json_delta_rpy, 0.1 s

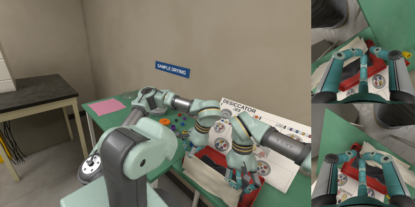R 429 -65 121, 0 -19 -98, -1 98 -19, 12, tips 0 -26 147, 10 3 142, -6 0 143. L 423 145 121, 0 19 -98, 0 98 19, 12, tips 0 27 147, 11 -4 142, -5 0 141. Base. Camera -45 -140 616, 59 68 -44, 76 -65 3

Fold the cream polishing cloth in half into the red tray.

{"right": {"position": {"x": 5.5, "y": 0.0, "z": -4.0}, "grip": 0.00}, "left": {"position": {"x": 5.0, "y": -0.1, "z": -3.9}, "grip": 0.00}}
